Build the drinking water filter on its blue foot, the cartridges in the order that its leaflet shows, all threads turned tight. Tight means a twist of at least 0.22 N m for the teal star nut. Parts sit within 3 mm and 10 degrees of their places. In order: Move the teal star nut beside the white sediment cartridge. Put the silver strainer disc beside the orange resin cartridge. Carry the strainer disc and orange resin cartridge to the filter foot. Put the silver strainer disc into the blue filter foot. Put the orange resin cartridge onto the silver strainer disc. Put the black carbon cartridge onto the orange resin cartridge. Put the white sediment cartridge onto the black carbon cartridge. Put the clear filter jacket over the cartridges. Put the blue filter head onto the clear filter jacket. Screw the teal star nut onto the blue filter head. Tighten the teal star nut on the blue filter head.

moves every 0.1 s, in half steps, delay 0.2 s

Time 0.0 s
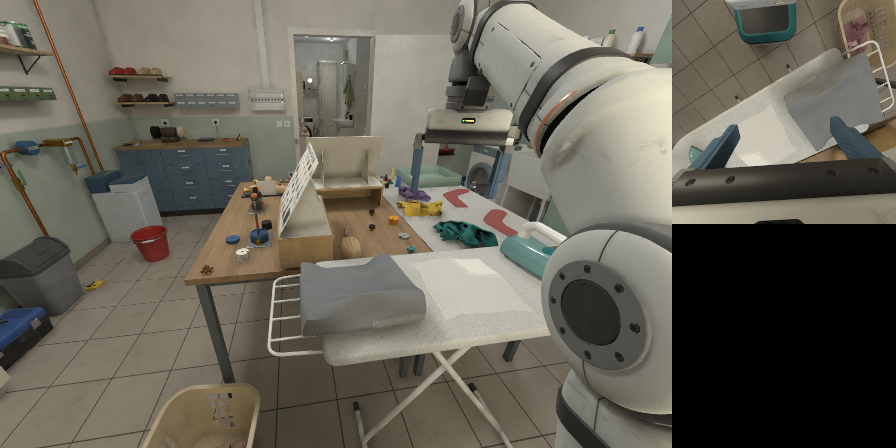C526 R549538355500600501404500528110e546527275

hold
R500496500
R500484500e500486500
R500470500e500468498
R500458500e500456498
R500448498e500456504
R500446500e500458508
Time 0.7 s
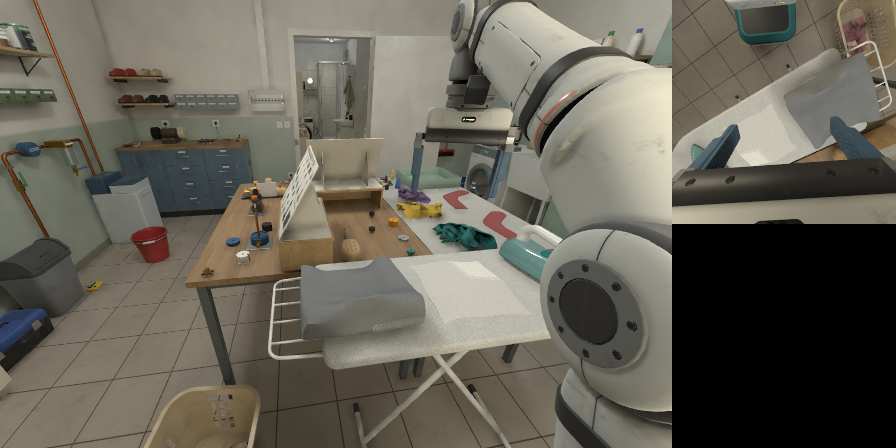C526 R549537355500600501404500528110e546528275

R500450500e500458504
R500456500e500456500
R500456500e500456500
R500456500e500456500
R500456500e500456500
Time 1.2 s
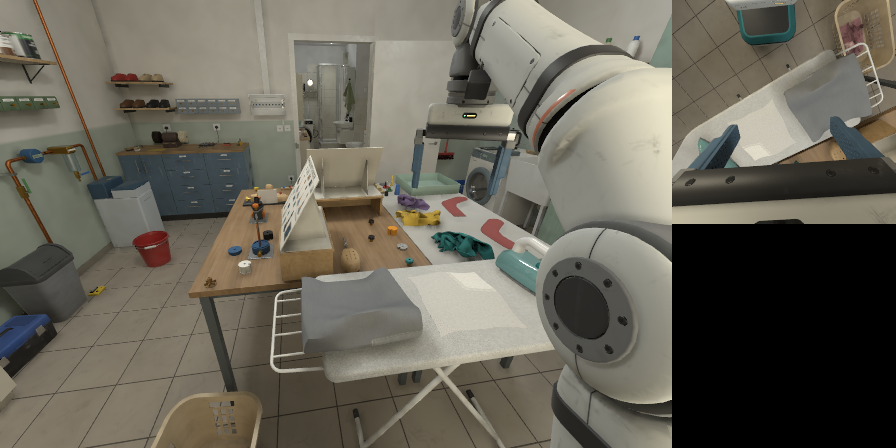C526 R549536355500600501404500528110e546528276

R500458500e500456498
R500458500e500456498
R500458500e500456498
R500466500e500454492
R500480498e500466490
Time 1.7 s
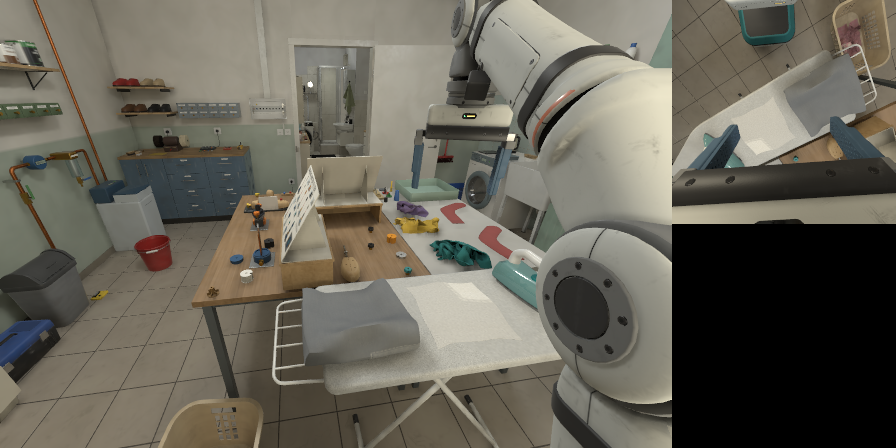C526 R549536355500600501404500528110e546528276

R500492498e500484494
hold
hold
B502500501
B509500506
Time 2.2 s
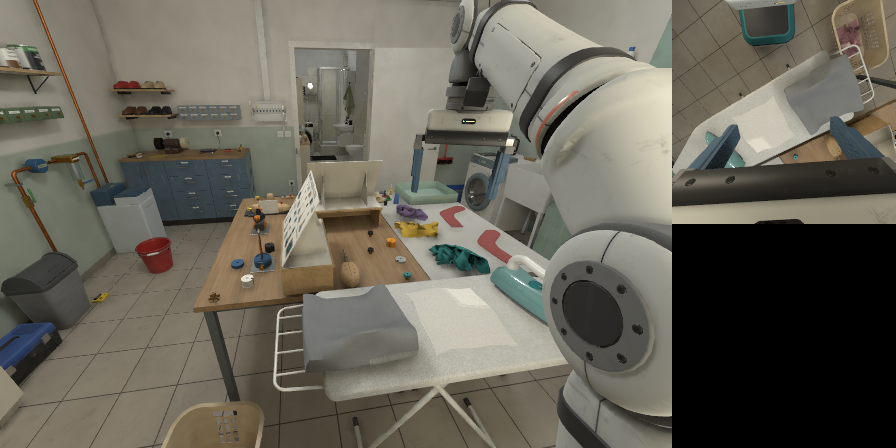C526 R549538355500600501404500528110e546527274

R500500502 B519500514
B529501523
B537501532
R498500502 B543501538
B546502542
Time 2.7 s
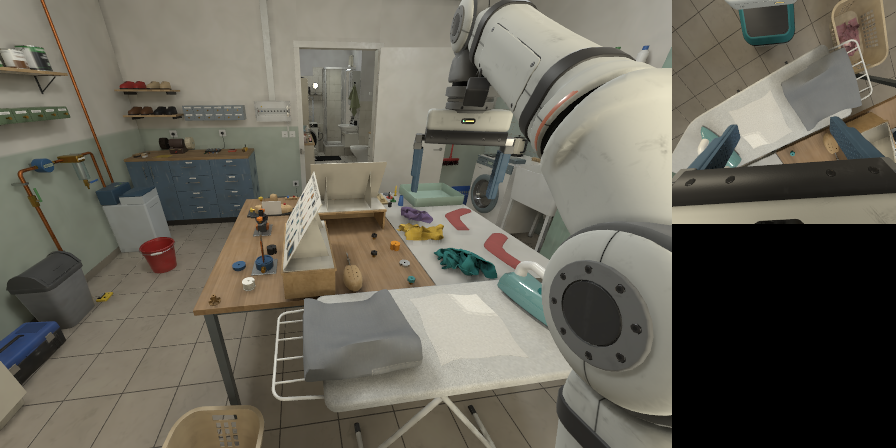C526 R549538355500600501404500528110e546527273

B546503543
B542503542
B535504535
B526505525
B515506512
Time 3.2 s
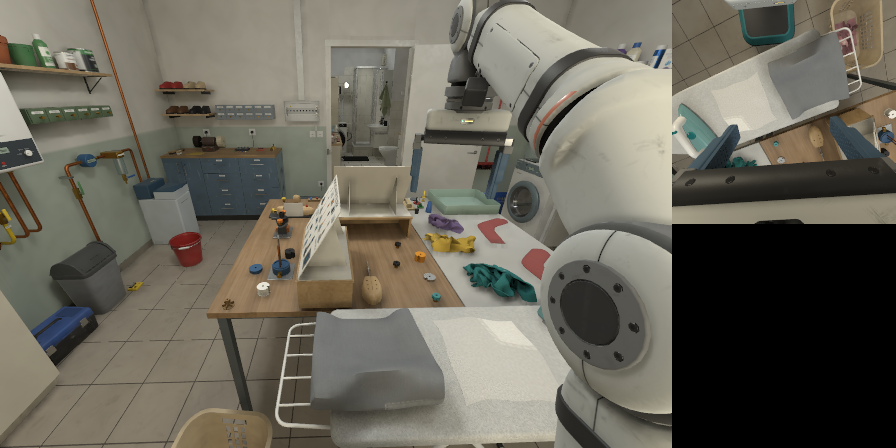C526 R549538355500600501404500528110e546527273

R502498496
hold
hold
hold
hold
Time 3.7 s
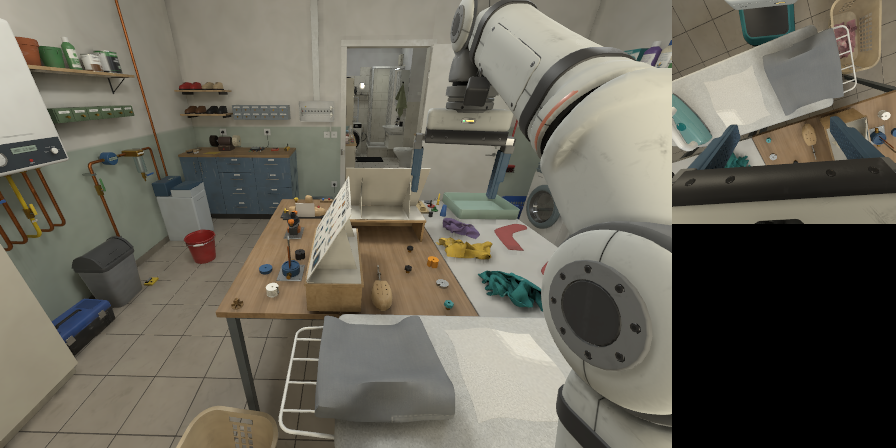C526 R549538355500600501404500528110e546527275

hold
hold
hold
R508516512500492500460 B500500500
R516536528500484500460
R529560550500474500460
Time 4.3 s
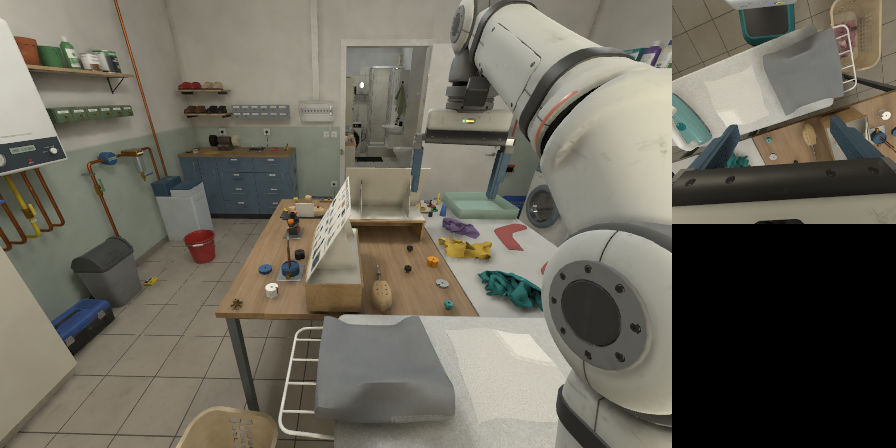C526 R549538355500600501404500528110e546527275

R535572558498466500460
R539580562498462500462
R541584568498460500500
R543586565496460500500
R541584562494460498500
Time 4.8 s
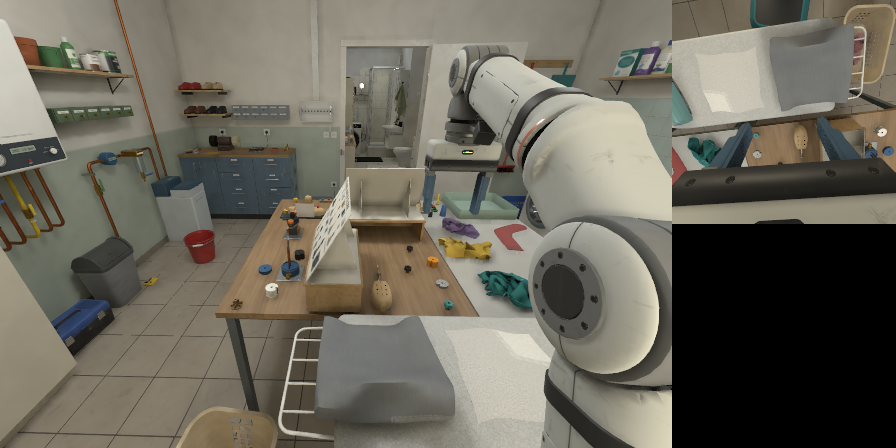C526 R556553367500600499400500504074e548529282

R541584564492462498500
R541582564490462496500
R543584563488460496500
R543584561486460494500
R545584561486460492500
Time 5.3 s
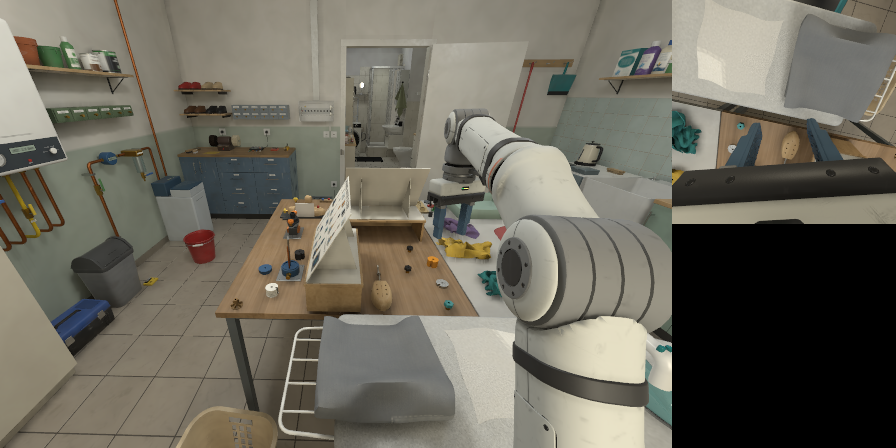C526 R567575384502600493405500468054e552537298

R545584561486460490500
R545586561486460488500
R545586561486458486500
R545586559486456484500
R545584559486456482500
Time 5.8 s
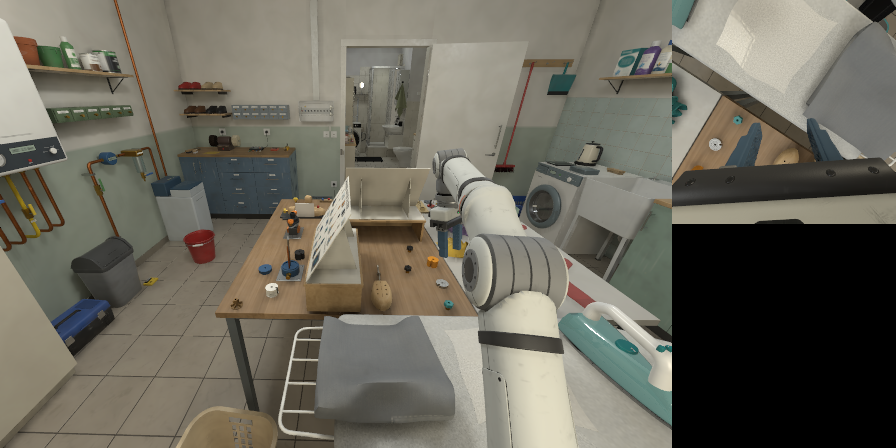C526 R579598400514597482423500436054e556554320

R545586561488456482500
R545588563490454480500
R545588561494454480500
R545588559496454482500
R545590555496452484500
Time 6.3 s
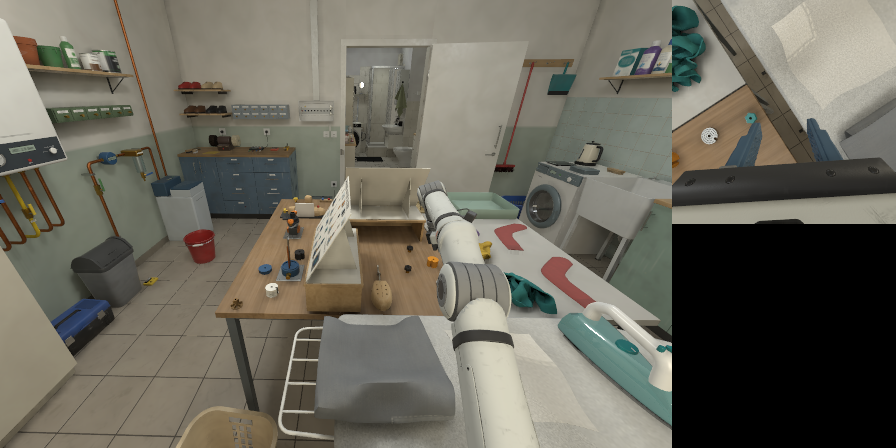C526 R591621416536591480454499411054e557577336

R543592553498452486500
R541594548500454488500
R538590540502456492500
R530576528502464496500
R520552514504474498500
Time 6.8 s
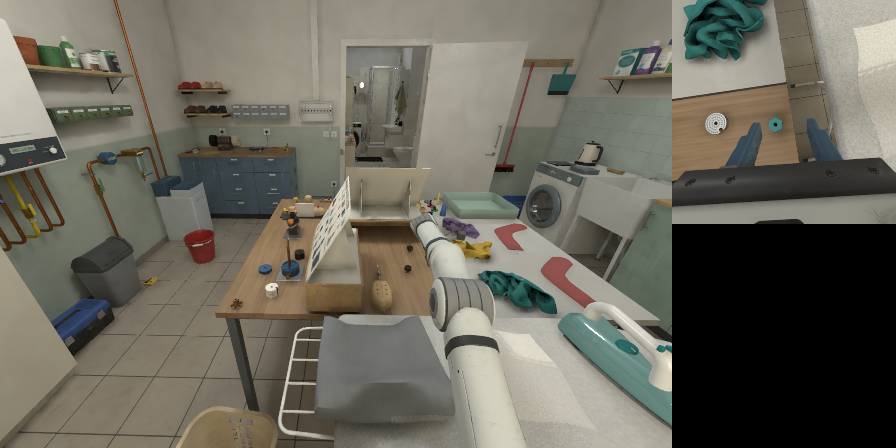C526 R602645431554584496494499400054e558588341

R508526506504486498500
R502506502502494500500
hold
hold
hold
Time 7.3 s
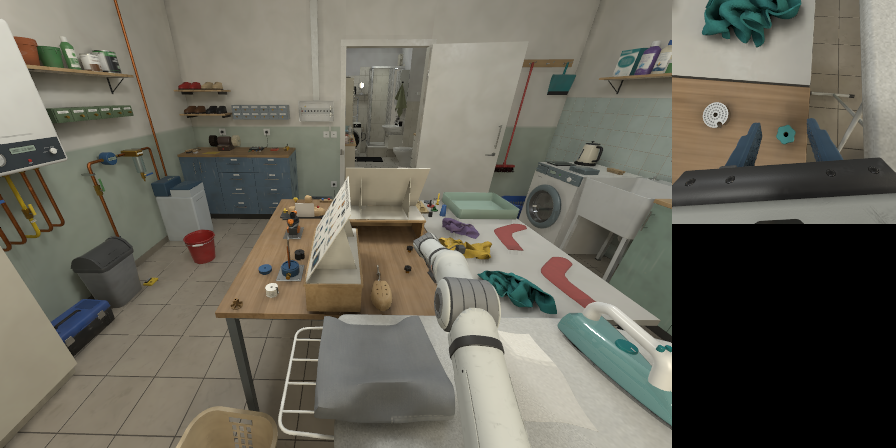C526 R606657435555583508515500401054e559587341

hold
R500516498
R502534498
R502550498
R502554500
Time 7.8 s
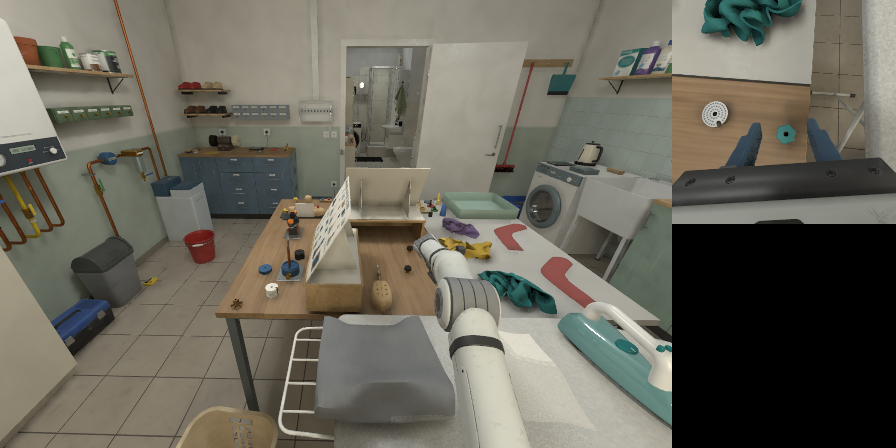C526 R607659435555583508515500401054e560588341

R500550500
R500544500
R500536500
R500530498
R500518498
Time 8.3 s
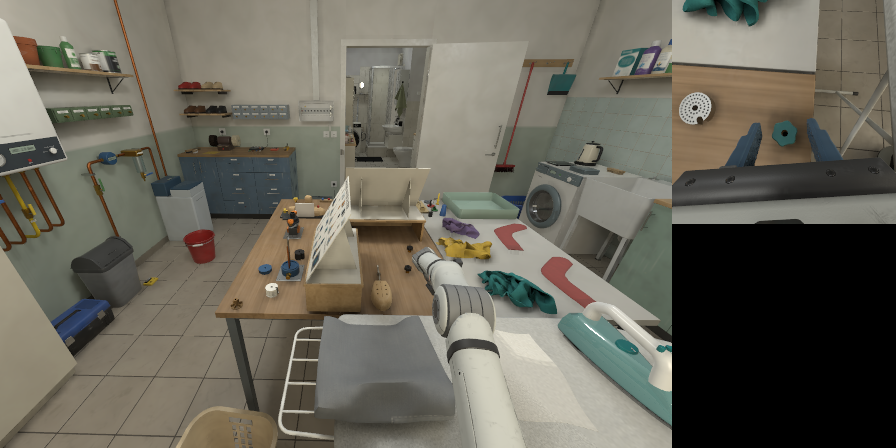C526 R607672435555583508515500401054e560593343

R500506500
hold
R500500500500500500468
hold
hold
hold
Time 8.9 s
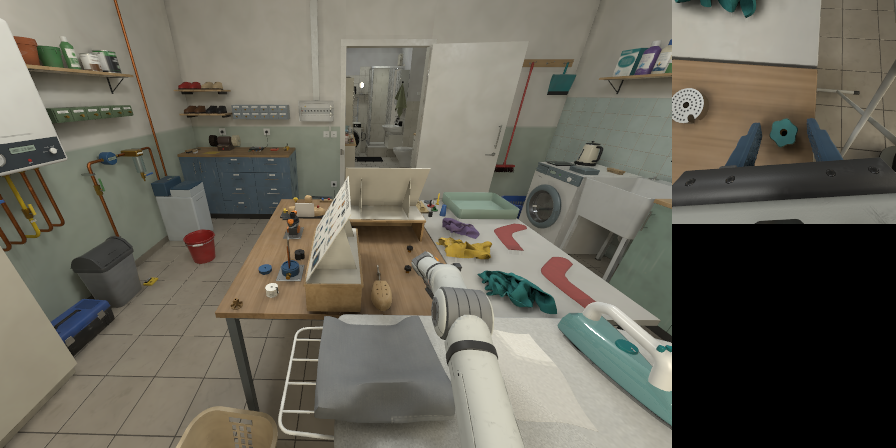C526 R607676435555583508515500401054e560596343

hold
hold
hold
hold
R494478496500498500500
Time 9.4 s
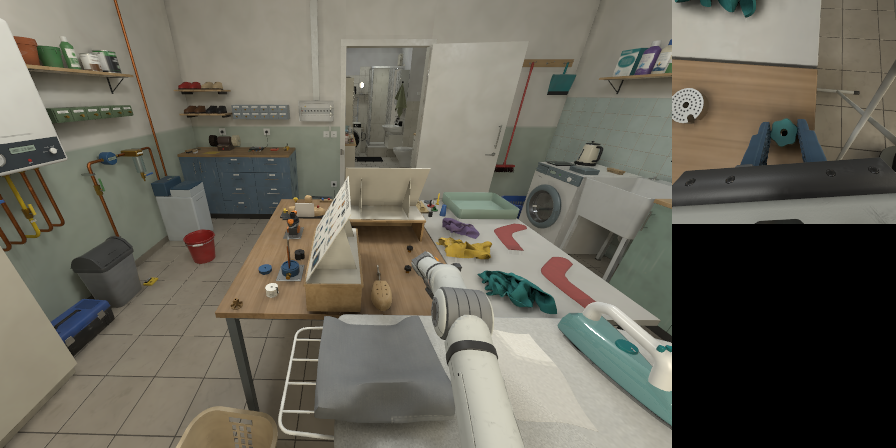C526 R607676435555583508515500401032e560596343

R484454494500496500500
R464430488500490502500
R444422483498486504500
R430416479498482506500
R422420477498480506500
